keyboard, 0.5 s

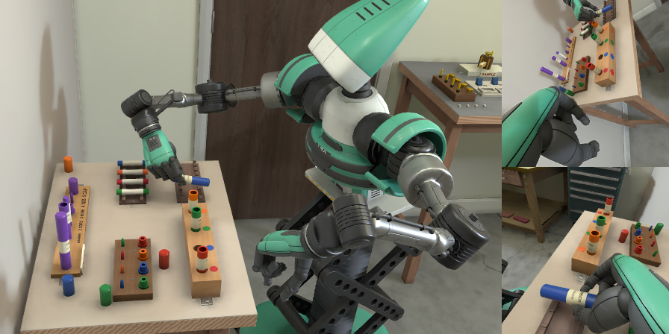R -109 781 1228, 50 86 9, 18 0 -98, 8, tips 15 30 124, 15 63 125, 7 45 65, -10 41 58, -22 41 53. L 103 656 714, -14 98 -11, 66 1 -75, 14, tips 15 -26 125, 15 -67 126, 6 -43 74, -10 -40 66, -22 -39 59. Base. Camera 843, 5 51 86, 100 -9 0

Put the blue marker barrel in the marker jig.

R> d12 r60 s48 k3 j18 x8 index 0 -1 0 ring -1 1 0 little 0 1 -2 L> x1
